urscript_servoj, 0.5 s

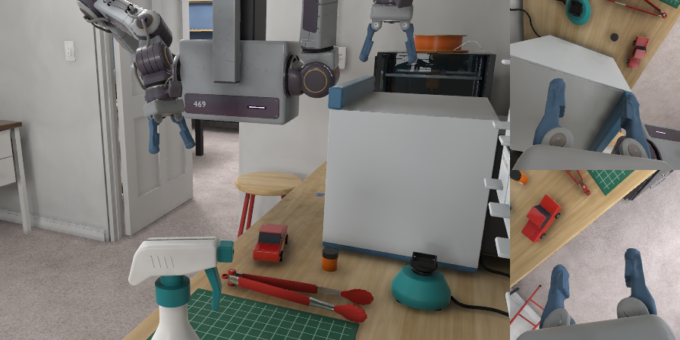R joints 132 14 60 106 43 -23 126, 386 -8 244, 18 29 -94, 89 -45 3, 72. L joints 170 -4 -55 96 -52 -77 -3, 289 398 428, 0 0 -100, 0 -100 0, 72. Torso joints 596. Base. Camera 1222 446 451, -92 -30 -26, -32 95 1
servoj([2.3076, 0.2358, 1.0512, 1.8500, 0.7439, -0.3934, 2.1970]) # right
rq_move(0) # right
servoj([2.9685, -0.0671, -0.9520, 1.6673, -0.9060, -1.3405, -0.0491]) # left
rq_move(0) # left
set_torso([0.596])
set_base([0.000, 0.000, 0.0000])

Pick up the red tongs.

servoj([2.3075, 0.2358, 1.0510, 1.8483, 0.7435, -0.3941, 2.1958]) # right
servoj([2.9681, -0.0658, -0.9500, 1.6647, -0.9054, -1.3421, -0.0476]) # left
set_base([0.049, -0.023, 0.2424])
